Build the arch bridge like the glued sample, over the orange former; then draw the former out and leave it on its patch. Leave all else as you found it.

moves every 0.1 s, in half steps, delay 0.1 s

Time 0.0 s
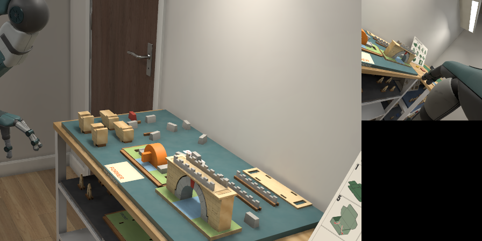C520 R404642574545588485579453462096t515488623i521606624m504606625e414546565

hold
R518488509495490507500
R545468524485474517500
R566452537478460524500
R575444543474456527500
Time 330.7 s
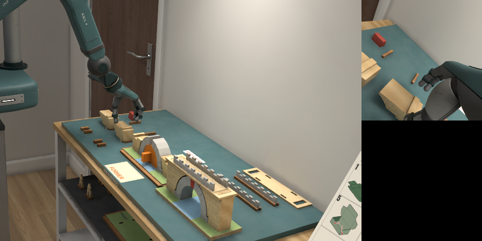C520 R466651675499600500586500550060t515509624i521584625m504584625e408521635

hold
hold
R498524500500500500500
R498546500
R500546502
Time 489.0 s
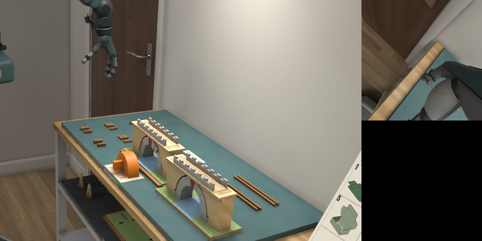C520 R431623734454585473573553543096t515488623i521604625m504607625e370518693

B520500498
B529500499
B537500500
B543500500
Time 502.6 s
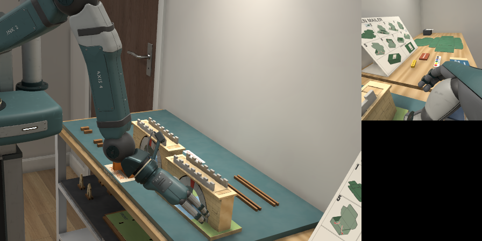C520 R523647518561572534549500413056t515511625i521582625m504583625e448528532

hold
R500500500t499498500i499504500m500495499
Rt499491501i497512501m500482490
Rt500482500i496516500m501464468
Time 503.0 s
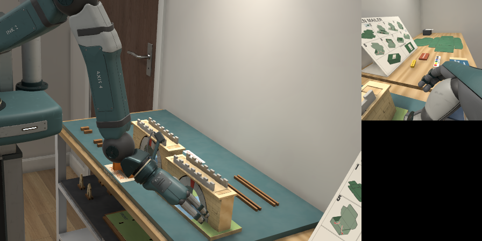C520 R523647518561572534549500413057t515510625i521584626m504580624e448528532

Rt500480498i495519498m502467459
Rt501485497m502480461
Rt500492498
hold
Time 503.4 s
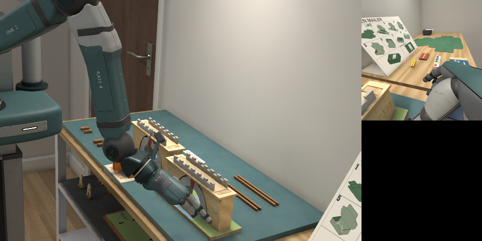C520 R523647518560572534549500413069t515490623i516605624m506544580e448528532

Rm500500497
hold
Rm500500499 B495500500
B487500500
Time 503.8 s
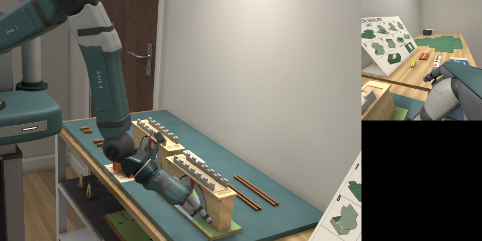C520 R523648518560572534549500413072t515487623i515605624m506544575e448528532

B478500500
B470500500
B462500500
B454500500
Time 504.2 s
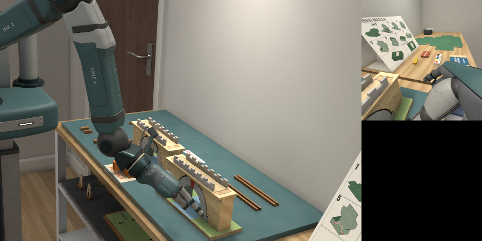C520 R517648527560572534549500413072t515488623i515605624m506543574e444528539

B447500500
B442500500
B438500500
B434500500
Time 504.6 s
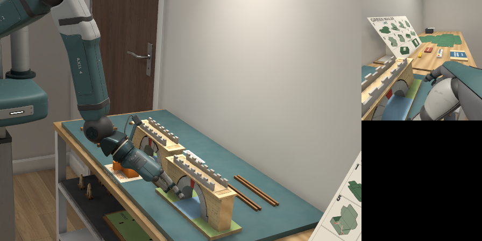C520 R505648547560572534549500413072t515488623i515605624m506543574e433528559

B432500500
B431500500
B431500500
B433500500
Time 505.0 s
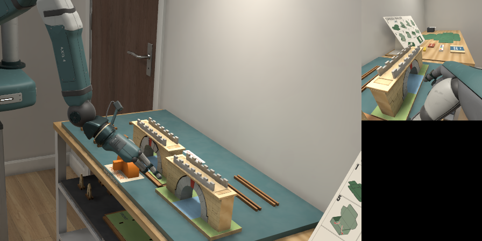C520 R490647573560572534549500413072t515488623i515605624m506543574e418528584

B435500500
B439500500
B443500500
B449500500
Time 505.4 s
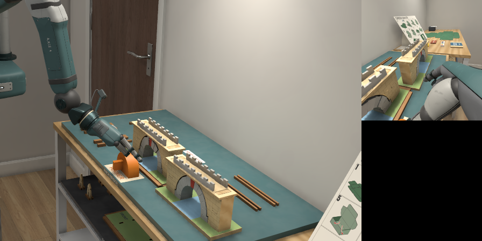C520 R476647597561572534549500413072t515488623i515605624m506543574e403528609

B456500500
B464500500
B472500500
B480500500
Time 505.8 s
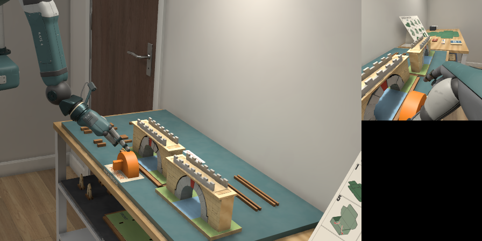C520 R466647613561572534549500413072t515488623i515605624m506543574e393528626

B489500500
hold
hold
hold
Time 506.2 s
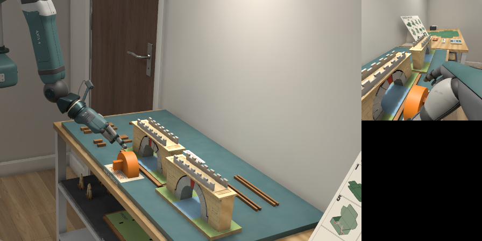C520 R464647616560572534549500413072t515488623i515605624m506543574e390528631

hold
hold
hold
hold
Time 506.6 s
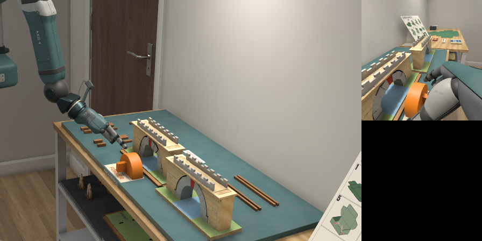C520 R464647616560572534549500413072t515488623i515605624m506543574e390528630

R523498490
R543498480t500505502i500495502
R549500477t500512502i500489502
R544498482500500502500t500512501i500489501
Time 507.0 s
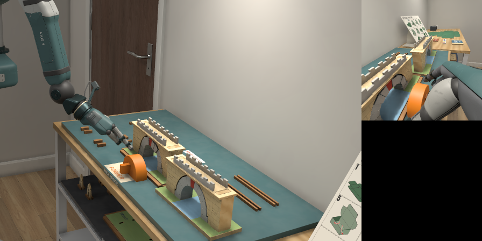C520 R471647614560572534549500413069t515489624i515603625m506543574e391530630

R533498494t500512500i500488500
R525498502500498500500i500490500
R515500503i499490500
Rt500503498i500495500
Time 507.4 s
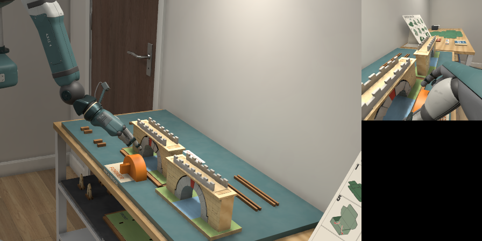C520 R478647613560572535550500413046t515504625i515588626m506543574e392532630

Ri500496500
Rt500505500
Rt500505500
Rt500501500i500500499
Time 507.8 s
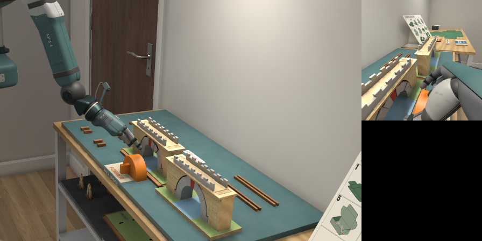C520 R478647613560572535550500413041t515507624i515583626m506543574e393532630

R500500498t500508500i500491499m500500499
Rt500502500i499500500m500501500
Rt501511500i501491500m500500499
Rt500499500i500505500m500500501
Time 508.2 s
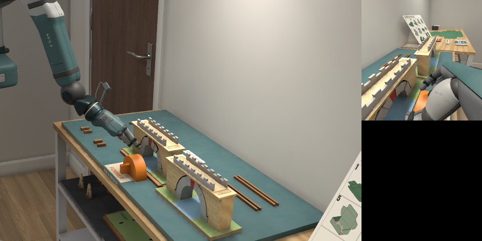C520 R478647612560572535550500413034t515512624i515579625m506544574e393532630

hold
hold
hold
R486512480497502505500
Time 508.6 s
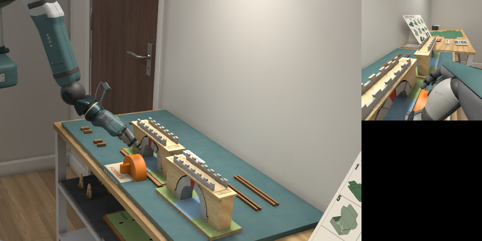C520 R478647612560572535550500413036t515512624i515582625m506543575e393532630

R471524461494502509500t500505500i500494500
R463532450494504511500i500489500
R460532448494504511500t500505500
R467530453494502509500t500504500i500496500
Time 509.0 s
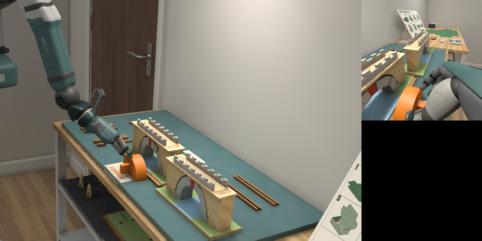C520 R471653604555577531548500412029t515515624i515575625m506543575e392534626

R475528462495502507500t500504500i500498500
R488524478497500505500
R501518492t500504500
R502512498500500502500t501507499i501493499m500500499
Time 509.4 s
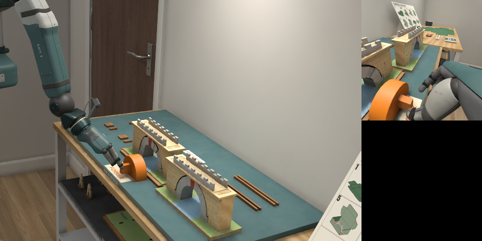C520 R467659598552581527547499412023t515519624i515572625m506543575e392537621

Rt500502500i500499500
Rt501511498i501489498m500500498
Rt499498501i499503501m500500501
R502502502m500500501
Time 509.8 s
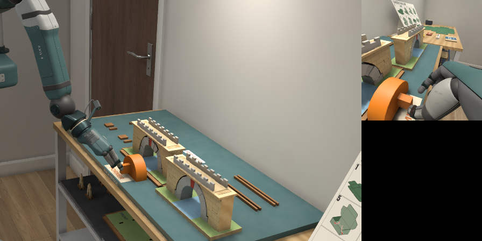C520 R467660598551581528547500412013t516526624i516566624m506543573e393538621

R513514506500498500500t499495501
R523526512500498498500
R521528515502498498500
R516522511500498500500
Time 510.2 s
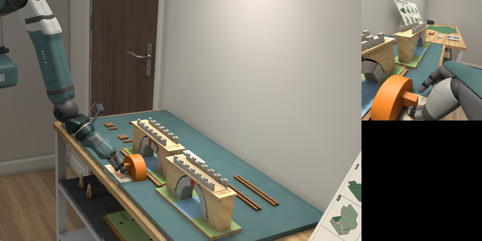C520 R471664599552581529548500413020t515522625i515571626m506543575e395541621

R514516508500498500500
R509512504
R505506503
hold
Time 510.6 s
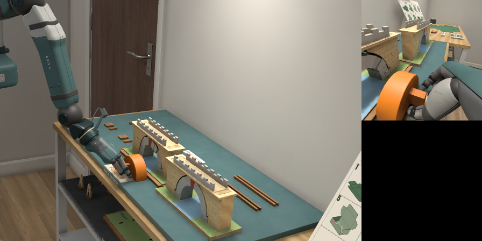C520 R473667601551581530549500413020t515522625i515571626m506543575e397545622

hold
Rt500506500i500494500
hold
Rt500506500i500494500
Rt500505500i500493500
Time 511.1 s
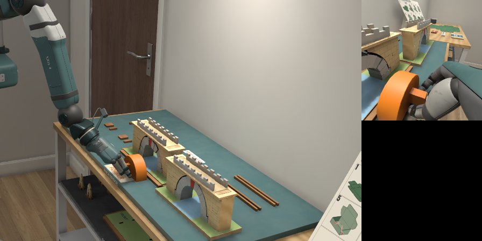C520 R473667601551580530550500413017t515525625i515569626m506543575e397546622

Rt500505500i500494500
Ri501493500
Rt500499500i501493500
Ri501493500
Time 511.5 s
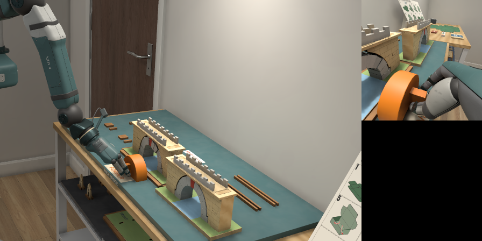C520 R473667601551580530550500413006t515531625i515561626m506543575e397546622

Rt500501499i500496499
R500500500t501515496i502487495m500500498
Rt502527490i504477488m500500497
Rt504535485i506470483
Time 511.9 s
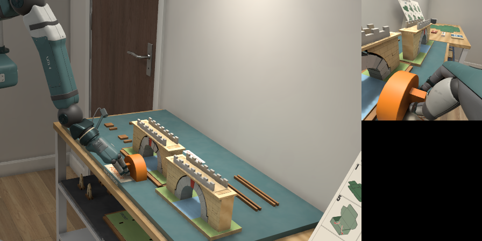C520 R473667601551580530550500413004t515530624i516555626m506543574e397546622

Ri506470483m500500497
Rm500500497
R496496503m500500497
R493490505m500500497
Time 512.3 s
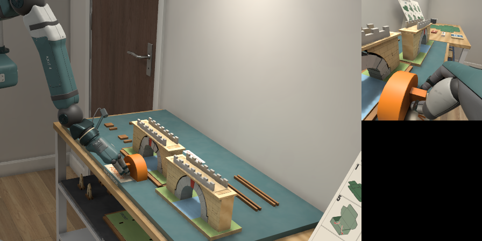C520 R473667601551580530549500413001t515533624i517555625m506544571e397546622

R486488511500498500500
R479492518m500500497
R475498519500498500500
R480500516m500500497
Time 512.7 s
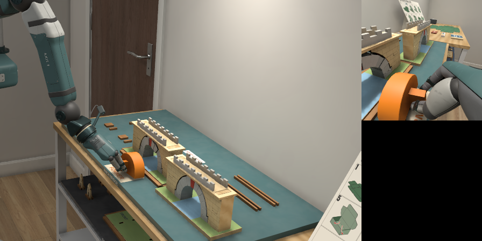C520 R470665603551581530550500413001t514533624i516555625m506544567e396543623

R488504512
R493510507t506532485m500500497
R496510503t503517494i503484493m500500499
Rt499500500i500499500m500500501
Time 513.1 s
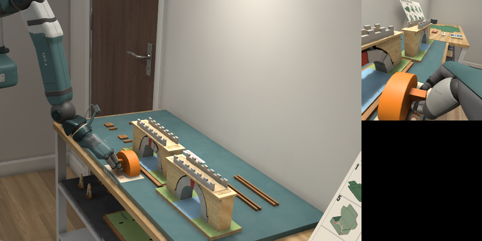C520 R467666606551581530551500414001t514533624i516555625m507544564e396543623

Rt500497500i500502500
Rt499495500i499503500
Rt500490500i499511499m500500502
Rt501486500i499518499m500501504
